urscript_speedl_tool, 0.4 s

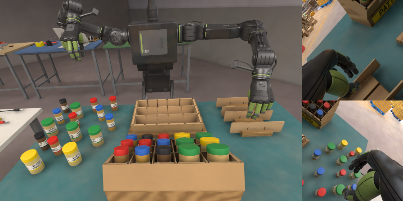R -342 199 767, 0 100 0, -4 0 -100, 44, tips 15 17 124, 23 76 126, 6 77 125, -10 40 66, -22 39 60. L 373 422 553, -1 100 0, 33 0 95, 14, tips 15 -32 125, 23 -62 125, 6 -61 125, -10 -40 66, -21 -39 59. Base. Camera 1317, -4 51 86, 100 7 0

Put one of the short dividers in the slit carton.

speedl(in_tool([0.000, 0.000, 0.000, 0.00, 0.00, 0.00]), a=5) # right
rq_move(137) # right
set_thumb([0.000, 0.000, 0.000]) # right
set_index([0.000, 0.000, 0.000]) # right
set_middle([0.000, 0.000, 0.000]) # right
set_ring([0.000, 0.000, 0.000]) # right
set_little([0.000, 0.000, 0.000]) # right
speedl(in_tool([-0.077, -0.009, 0.022, 0.00, 0.01, -0.60]), a=5) # left
rq_move(216) # left
set_thumb([0.000, 0.000, 0.000]) # left
set_index([0.000, 0.000, 0.000]) # left
set_middle([0.000, 0.000, 0.000]) # left
set_ring([0.000, 0.000, 0.000]) # left
set_little([0.000, 0.000, 0.000]) # left
set_base([0.000, 0.000, 0.000])
